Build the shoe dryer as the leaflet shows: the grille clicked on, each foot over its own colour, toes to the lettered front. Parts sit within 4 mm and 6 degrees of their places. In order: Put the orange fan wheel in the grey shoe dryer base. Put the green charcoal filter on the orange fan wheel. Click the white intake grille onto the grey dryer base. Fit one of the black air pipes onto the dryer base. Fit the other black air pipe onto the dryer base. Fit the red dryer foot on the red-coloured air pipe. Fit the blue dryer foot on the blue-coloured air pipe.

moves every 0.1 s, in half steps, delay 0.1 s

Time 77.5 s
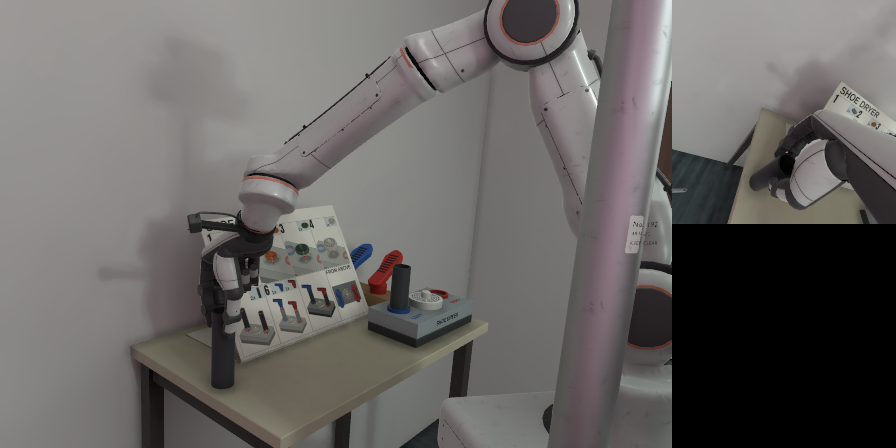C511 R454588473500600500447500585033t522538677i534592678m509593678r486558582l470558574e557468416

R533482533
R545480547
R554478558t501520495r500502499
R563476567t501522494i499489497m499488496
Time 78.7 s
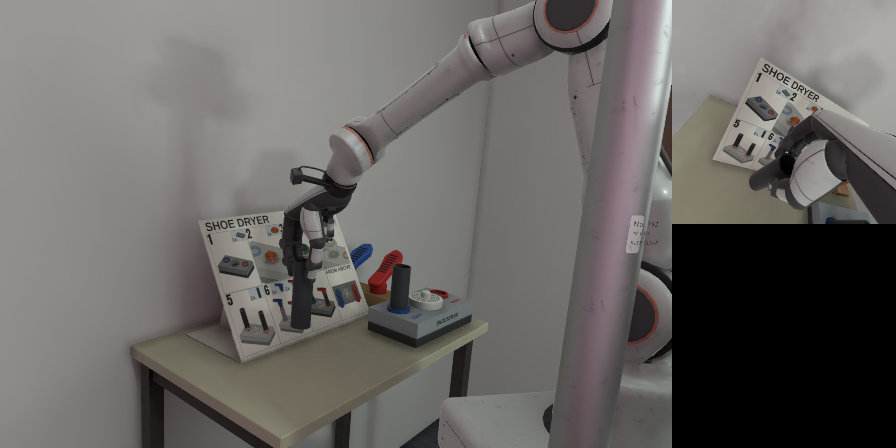C511 R489572512500600499446501584033t522538677i534591678m508592678r486561580l469559572e575463420

R572468576
R569468575
R571470575
R571470575
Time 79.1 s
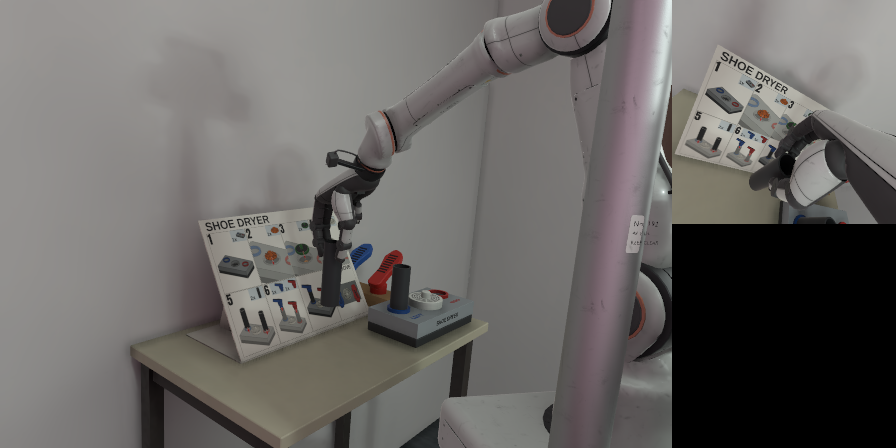C511 R503566529500600499446501584033t522538677i534591678m508592678r486561580l469559572e578463424

R573470574
R574472571
R576476570
R576476570
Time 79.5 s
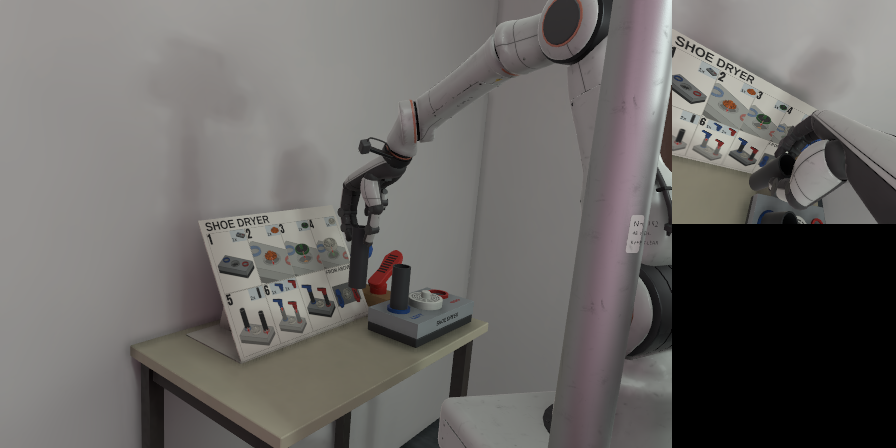C511 R519560546500600499446501584033t522538677i534591678m508592678r486561580l469559572e581465431

R579480568
R582484565
R588492562
R590498559
